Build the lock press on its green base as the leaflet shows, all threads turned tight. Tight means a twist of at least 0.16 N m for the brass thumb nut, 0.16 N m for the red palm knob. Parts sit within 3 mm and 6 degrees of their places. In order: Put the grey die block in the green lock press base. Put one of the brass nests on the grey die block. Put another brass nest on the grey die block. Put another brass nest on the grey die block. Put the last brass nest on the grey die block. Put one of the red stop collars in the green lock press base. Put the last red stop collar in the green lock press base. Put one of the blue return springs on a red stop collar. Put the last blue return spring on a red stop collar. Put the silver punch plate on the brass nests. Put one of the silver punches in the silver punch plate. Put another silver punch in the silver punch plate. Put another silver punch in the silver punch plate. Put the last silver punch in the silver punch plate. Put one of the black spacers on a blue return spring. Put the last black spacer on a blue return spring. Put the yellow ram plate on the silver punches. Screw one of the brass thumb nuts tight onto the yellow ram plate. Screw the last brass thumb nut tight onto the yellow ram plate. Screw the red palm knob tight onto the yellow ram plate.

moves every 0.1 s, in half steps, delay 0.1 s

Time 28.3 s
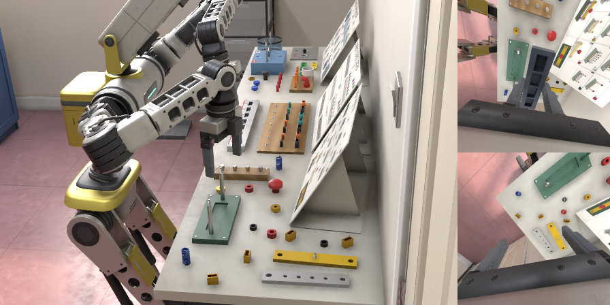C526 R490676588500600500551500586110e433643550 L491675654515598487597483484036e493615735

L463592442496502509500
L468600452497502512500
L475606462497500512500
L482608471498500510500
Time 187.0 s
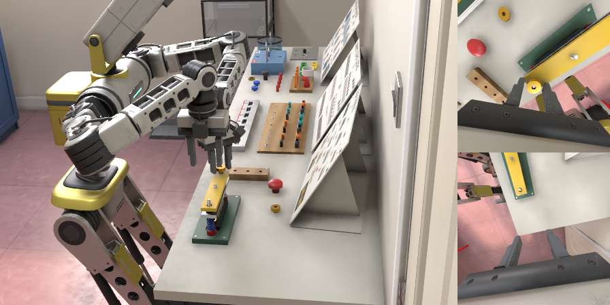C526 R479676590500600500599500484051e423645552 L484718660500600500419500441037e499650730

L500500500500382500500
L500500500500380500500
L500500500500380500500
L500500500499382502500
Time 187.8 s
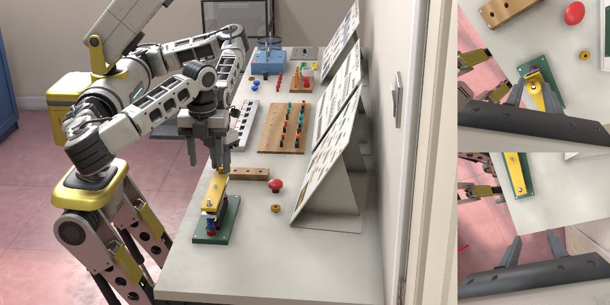C526 R479676590500600500599500484051e423645552 L484717660500600500575500434037e498645729

L500500500500382500500
L500500500500380500500e495480496
L500500500500380500500
L500500500500382500500
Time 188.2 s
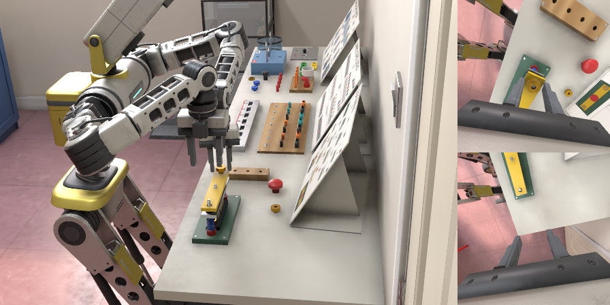C526 R479676590500600500599500484051e423645552 L485717660500600500599500517037e497642728

L500500500500382500500
L500500500500380500500e492478493
L500500500500380500500
L500500500500382500500
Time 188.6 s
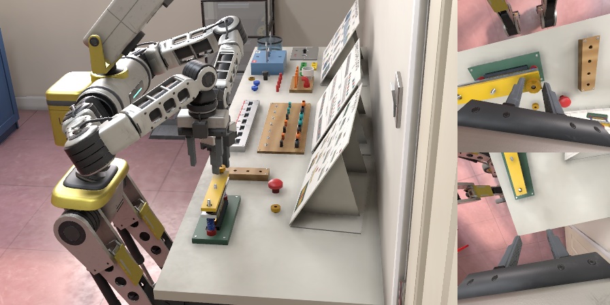C526 R479676590500600500599500484051e423645552 L484718660500600500548500588037e496638727

L500500500500382500500
L500500500500380500500
L500500500500380500500e487472488
L500500500500390500500
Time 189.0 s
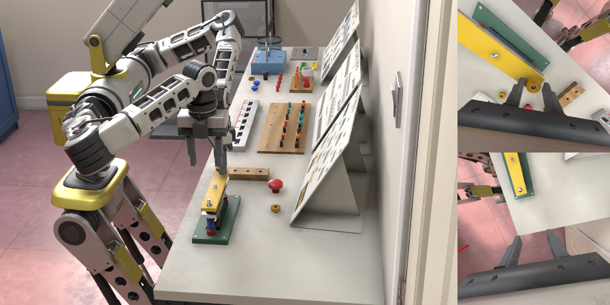C526 R479676590500600500599500484051e423645552 L484718660500600500461500592037e494634726

L500498500500432500500
L500498500500476500500
L500500500500496500500
hold
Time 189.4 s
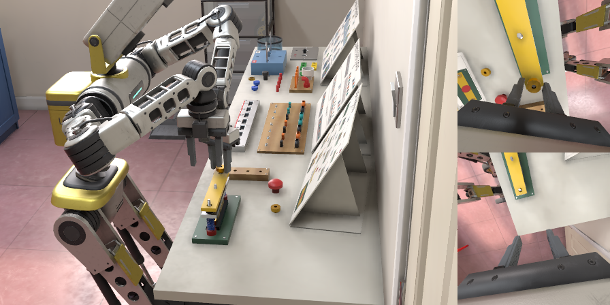C526 R479676590500600500599500484051e423645552 L485717660500600500420500560037e492630724

L500500500500508500463
L500500500500550500500
L500500500500594500500
L500500500500616500500
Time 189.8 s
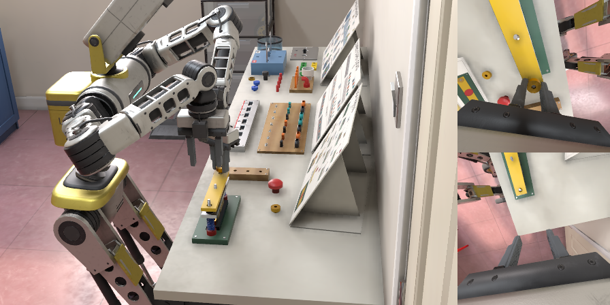C526 R479676590500600500599500484051e423645552 L484717660500600500430500572025e493631724

L500500500500620500500
L500500500500620500500
L500500500500618500500
L500500500500618500500e505516504
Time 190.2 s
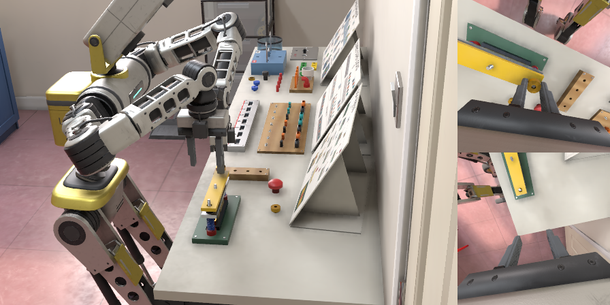C526 R479676590500600500599500484051e423645552 L484717660500600500511500599025e495636727

L500500500500620500500
L500500500500620500500
L500500500500618500500
L500500500500618500500
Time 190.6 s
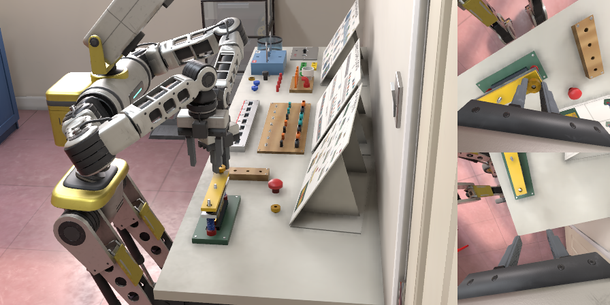C526 R479676590500600500599500484051e423645552 L484717660500600500578500563025e496641728

L500500500500620500500e504512502
L500500500500620500500
L500500500500620500500
L500500500500618500500
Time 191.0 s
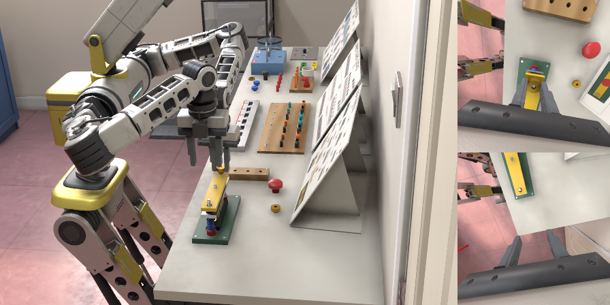C526 R479676590500600500599500484051e423645552 L484717660500600500595501468025e497644729

L500500500498618499500
L500500500498620499500e501508503
L500500500500620500500
L500500500500618500500
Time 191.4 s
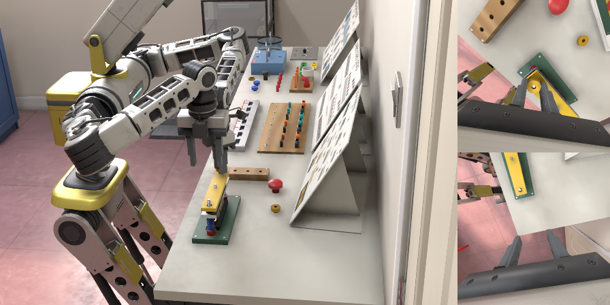C526 R479677590500600500599500484051e423645552 L484718660500600500534500406025e498647729

L500500500498618499500
L500502500498620499500
L500502500500620500500e502506505
L500502500500620500500
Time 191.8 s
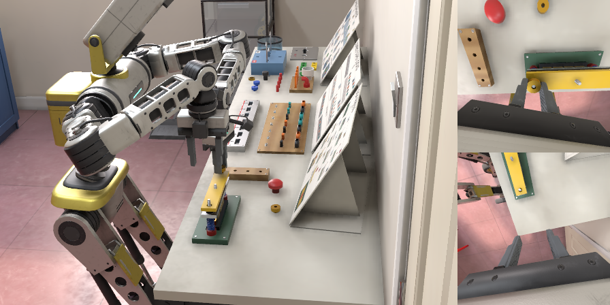C526 R479676590500600500599500484051e423645552 L484718660500600500448500415025e499650730

L500502500500602500512
L500500500500520500500
L500500500500432500500
L500500500500388500500e498486499
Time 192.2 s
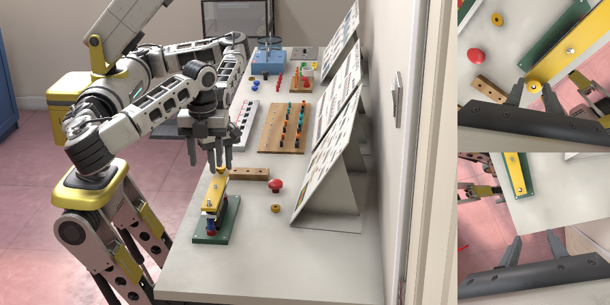C526 R479676590500600500599500484051e423645552 L484718660500600500407500463038e499651730

L500500500500380500500
L500500500500380500500
L500500500500382500500
L500500500500382500500e497484501
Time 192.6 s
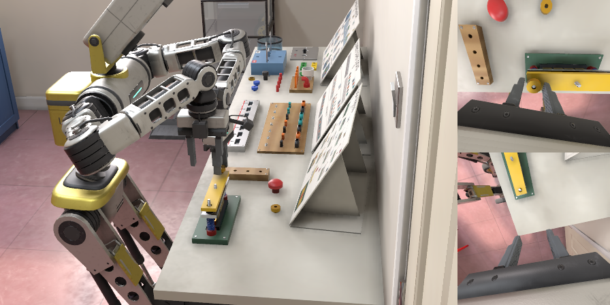C526 R479676590500600500599500484051e423645552 L484718660500600500473500404037e498649730

L500500500498380499500
L500500500500380500500
L500500500500382500500
L500500500500382500500
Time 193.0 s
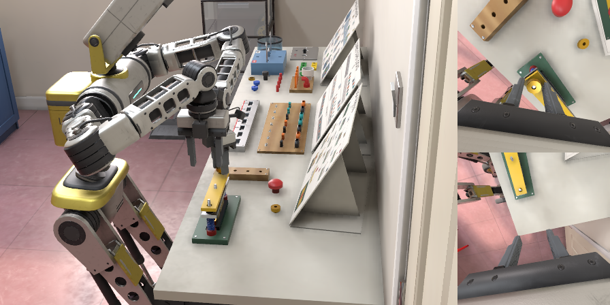C526 R479676590500600500599500484051e423645552 L484718660500600500559500419037e498646729

L500500500500380500500e495480496
L500500500500380500500
L500500500500382500500
L500500500500382500500
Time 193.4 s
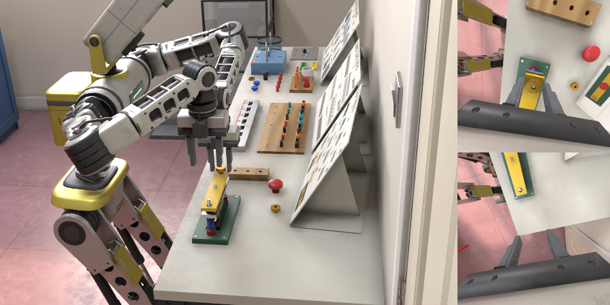C526 R479676590500600500599500484051e423645552 L484718660500600500600500495037e497643728

L500500500500380500500
L500500500500380500500
L500500500500382500500e492476493
L500500500500382500500
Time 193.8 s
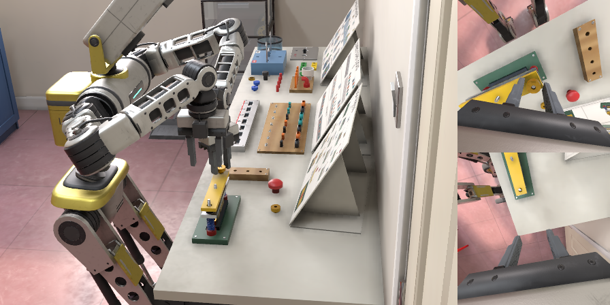C526 R479676590500600500599500484051e423645552 L485718660500600500566500575037e496640728

L500498500500382500500
L500500500500380500500
L500500500500380500500
L500500500500382500500
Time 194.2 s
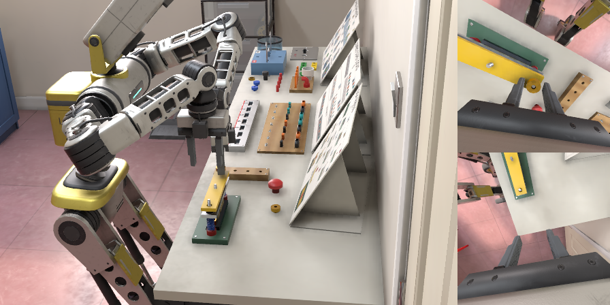C526 R479676590500600500599500484051e423645552 L485718660500600500483500599037e495635726

L500500500500390500500e487472488
L500500500500430500500
hold
L500500500500496500500
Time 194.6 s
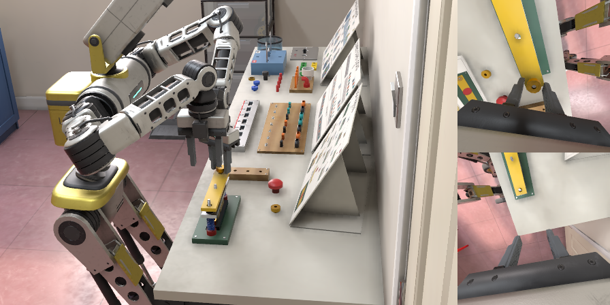C526 R479676590500600500599500484051e423645552 L485718660500600500421500561037e492630724

hold
hold
L500500500500550500463
L500500500500600500500
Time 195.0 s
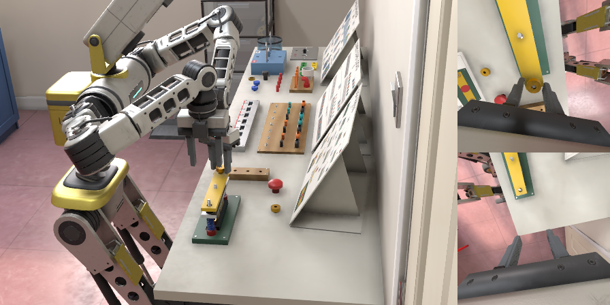C526 R479676590500600500599500484051e423645552 L485718660500600500420500560037e492630724

L500500500500618500500
L500500500500620500500
L500500500500620500500
L500500500500618500500
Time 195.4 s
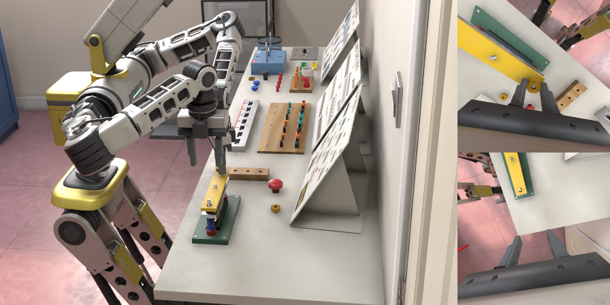C526 R479676590500600500599500484051e423645552 L484718660500600500488500599027e495636726

L500500500500618500500
L500500500500620500500
L500500500500620500500e503512503
L500500500500620500500
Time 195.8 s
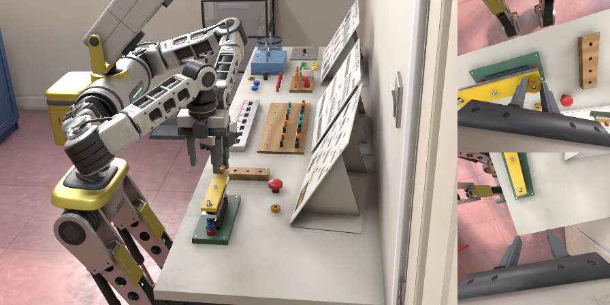C526 R479676590500600500599500484051e423645552 L484718660500600500570500571027e497641728

L500500500500618500500
L500500500500618500500
L500500500500620500500
L500500500500620500500e503510503
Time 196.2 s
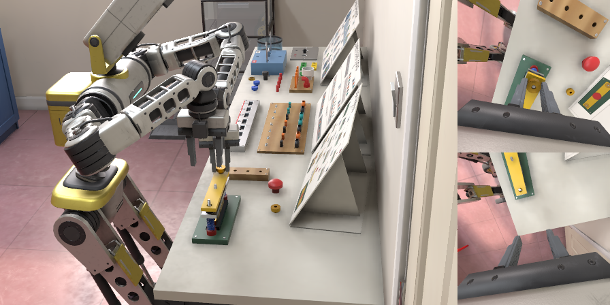C526 R479676590500600500599500484051e423645552 L484718660500600500600500490027e497644728

L500500500498620499500
L500500500500620500500
L500500500500618500500
L500500500500618500500
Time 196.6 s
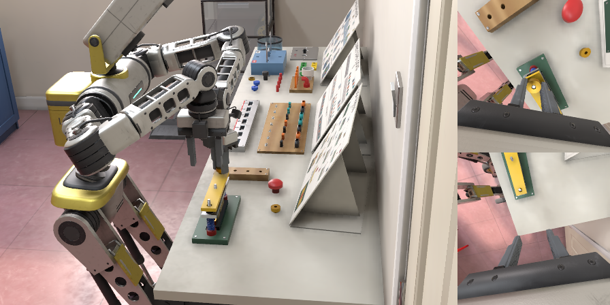C526 R479676590500600500599500484051e423645552 L484718660500600500554500416027e498647729

L500500500500620500500e501504503
L500500500500620500500
L500500500500618500500
L500500500500618500500
